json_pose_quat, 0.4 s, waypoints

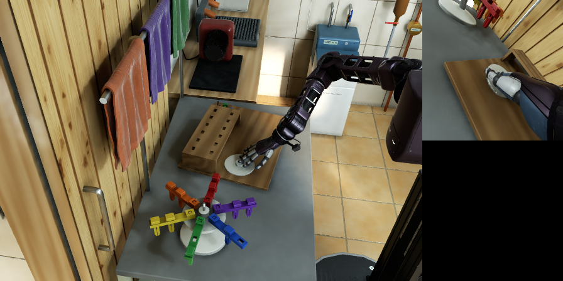R 476 -138 20, 0 0 -100, 97 25 0, 33, tips 58 73 72, 27 112 90, 4 126 89, -18 119 86, -40 99 75. Base. Camera 510 1016 1093, 11 -76 -65, -99 -15 2
{"arm": {"position": [0.476, -0.138, 0.020], "rotation": [0.001, -0.610, -0.792, 0.000], "gripper": 0.033, "thumb": [0.058, 0.073, 0.072], "index": [0.027, 0.112, 0.090], "middle": [0.004, 0.126, 0.089], "ring": [-0.018, 0.119, 0.086], "little": [-0.040, 0.099, 0.075]}, "base": [0.000, 0.000, 0.000]}

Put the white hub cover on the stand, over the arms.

{"arm": {"position": [0.477, -0.137, 0.031], "rotation": [0.003, -0.609, -0.793, 0.003], "gripper": 0.030, "index": [0.028, 0.116, 0.086], "middle": [0.006, 0.120, 0.095], "little": [-0.040, 0.098, 0.075]}}
